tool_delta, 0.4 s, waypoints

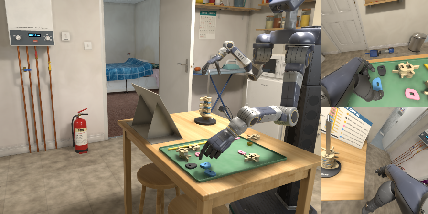R 380 237 1938, 0 100 0, -100 0 -5, 96, tips 15 -12 123, 21 106 124, 4 106 125, -13 107 122, -28 104 102. L 205 474 1048, -32 88 35, 74 0 67, 40, tips 15 -9 124, 16 -85 125, 6 -43 74, -10 -40 66, -22 -39 59. Base. Camera 1275, 0 25 97, 100 -1 0

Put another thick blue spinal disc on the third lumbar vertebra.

R500500500500500500500 L481499539501499499501t500500500i500500500m500500500r500500500l501499499
